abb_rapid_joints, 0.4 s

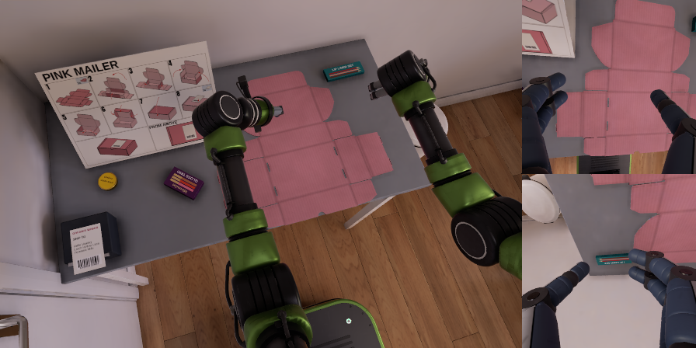R joints -5 33 65 -46 -83 -76, 742 -259 967, 37 -7 -93, 3 100 -7, 46, tips 0 -32 146, 12 31 147, -12 31 147. L joints -1 33 65 49 -80 80, 741 113 973, 37 -14 -92, -5 -99 13, 100, tips 0 59 146, 12 -57 147, -12 -57 147. Torso joints 716. Base. Camera 319 258 1770, 32 -14 -94, -28 -96 5
T_ROB_R: MoveAbsJ [-4.8,32.7,65.0,-46.2,-83.2,-76.3], vmax, fine, tool0;
T_ROB_R: g_MoveTo 45.9;
T_ROB_R: Set_thumb [0.0,-32.0,145.6];
T_ROB_R: Set_index [11.5,30.9,146.8];
T_ROB_R: Set_middle [-11.5,30.9,146.8];
T_ROB_L: MoveAbsJ [-0.7,32.5,65.3,48.8,-79.9,79.7], vmax, fine, tool0;
T_ROB_L: g_MoveTo 99.7;
T_ROB_L: Set_thumb [0.0,59.4,145.9];
T_ROB_L: Set_index [11.5,-57.5,146.6];
T_ROB_L: Set_middle [-11.5,-57.5,146.6];
Set_torso [715.8];
Set_base [0.0,0.0,0.0];

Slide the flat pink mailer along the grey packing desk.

T_ROB_R: MoveAbsJ [-4.8,32.7,64.5,-46.2,-82.9,-75.9], vmax, fine, tool0;
T_ROB_R: g_MoveTo 46.0;
T_ROB_R: Set_thumb [0.0,-32.3,145.6];
T_ROB_R: Set_index [11.5,31.1,147.2];
T_ROB_R: Set_middle [-11.5,31.1,147.2];
T_ROB_L: MoveAbsJ [-0.6,32.5,64.7,48.9,-79.6,79.3], vmax, fine, tool0;
T_ROB_L: g_MoveTo 100.0;
T_ROB_L: Set_thumb [0.0,59.6,145.9];
T_ROB_L: Set_index [11.5,-57.8,146.5];
T_ROB_L: Set_middle [-11.5,-57.8,146.5];
Set_torso [673.3];
Set_base [0.1,-0.1,0.0];
